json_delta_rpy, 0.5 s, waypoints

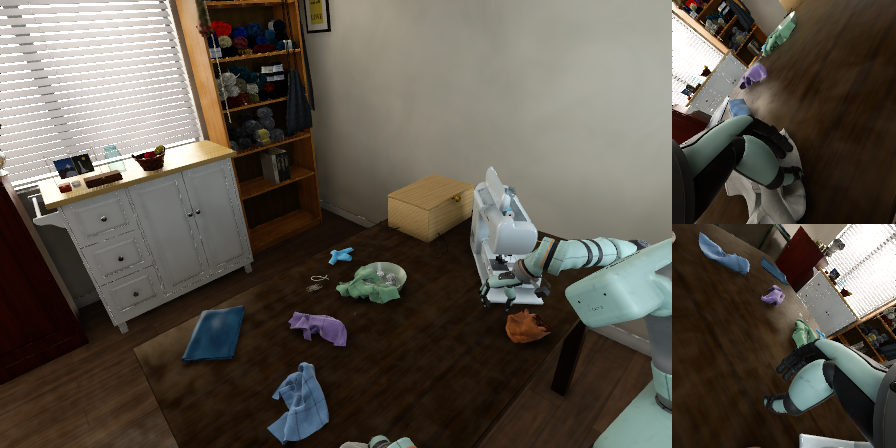R 530 -120 162, 0 0 -100, 91 42 0, 30, tips 13 18 105, 18 60 105, 3 60 105. L 440 334 22, 0 0 -100, -98 21 0, 22, tips 12 -22 104, 18 -56 106, 3 -56 105. Base. Camera 84 600 845, 77 -44 -47, -54 -84 -8

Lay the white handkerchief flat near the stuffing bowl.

{"right": {"position": {"x": 0.1, "y": 0.2, "z": 0.0}, "grip": 0.38, "thumb": {"thumb_x": -0.1, "thumb_y": -0.4, "thumb_z": -0.2}, "index": {"index_x": 0.0, "index_y": 0.6, "index_z": 0.3}, "middle": {"middle_x": 0.0, "middle_y": 0.1, "middle_z": 0.0}}, "left": {"position": {"x": 0.5, "y": 0.3, "z": -2.6}, "rotation": {"roll": 0.0, "pitch": 0.0, "yaw": 0.1}, "thumb": {"thumb_x": 0.1, "thumb_y": -0.2, "thumb_z": 0.8}, "index": {"index_x": 0.0, "index_y": -0.1, "index_z": 0.0}, "middle": {"middle_x": 0.0, "middle_y": 0.4, "middle_z": 0.0}}, "base": {"forward": 0.1, "left": 0.0, "turn_left": 0.0}}
